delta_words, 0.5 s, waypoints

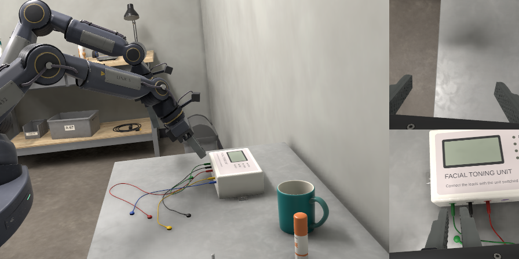R -22 414 1203, 50 86 4, 9 0 -100, 15. L -162 348 1385, 18 98 1, 7 0 -100, 110. Camera 491, -3 27 96, 100 10 0

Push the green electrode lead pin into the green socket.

R left 32 up 57 near 58 tipaway 0 open 38 L right 0
